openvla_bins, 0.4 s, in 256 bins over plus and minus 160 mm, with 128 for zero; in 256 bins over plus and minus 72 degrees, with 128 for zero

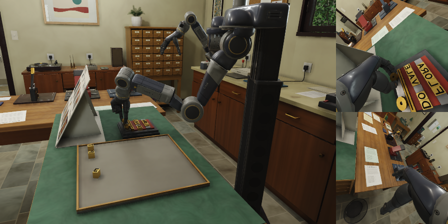R 17 -370 1519, -1 95 32, -96 -11 27, 96, tips 15 -12 123, 21 106 124, 4 106 125, -13 107 122, -28 104 102. L -204 34 1133, 1 96 27, 41 24 -88, 20, tips 15 -28 124, 24 -64 126, 6 -63 125, -10 -43 56, -22 -42 51. Base. Camera 446, 2 -95 -32

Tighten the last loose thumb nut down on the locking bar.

128 128 128 128 128 128 255 128 128 128 128 128 128 128 128 128 128 128 128 128 128 128 129 127 127 129 87 114 84 128 136 129 128 121 128 128 121 129 128 128 129 128 128 129 128 128 128
